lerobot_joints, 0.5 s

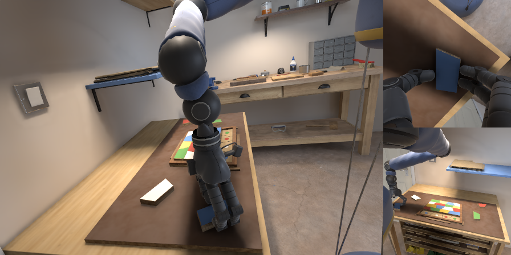R joints 78 17 -108 96 -70 -15 66, 671 27 30, 1 0 -100, -21 98 -1, 50, tips 0 -37 160, 15 35 161, -15 36 162. Torso joints 904. Base. Camera 718 419 388, -6 -94 -32, -98 11 -16
{"j1.pos": 77.7, "j2.pos": 17.0, "j3.pos": -108.0, "j4.pos": 95.9, "j5.pos": -69.8, "j6.pos": -14.8, "j7.pos": 66.0, "grip.pos": 33, "thumb_x.pos": 0.0, "thumb_y.pos": -37.1, "thumb_z.pos": 159.8, "index_x.pos": 15.2, "index_y.pos": 35.4, "index_z.pos": 161.4, "middle_x.pos": -15.2, "middle_y.pos": 35.7, "middle_z.pos": 161.8, "t1.pos": 904.1, "forward.pos": 0.0, "left.pos": 0.0, "turn_left.pos": 0.0}

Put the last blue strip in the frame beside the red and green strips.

{"j1.pos": 77.7, "j2.pos": 17.0, "j3.pos": -108.0, "j4.pos": 95.9, "j5.pos": -69.8, "j6.pos": -14.8, "j7.pos": 66.0, "grip.pos": 27, "thumb_x.pos": 0.0, "thumb_y.pos": -36.5, "thumb_z.pos": 159.5, "index_x.pos": 15.2, "index_y.pos": 29.9, "index_z.pos": 159.5, "middle_x.pos": -15.2, "middle_y.pos": 27.2, "middle_z.pos": 159.3, "t1.pos": 904.1, "forward.pos": 0.0, "left.pos": 0.0, "turn_left.pos": 0.0}
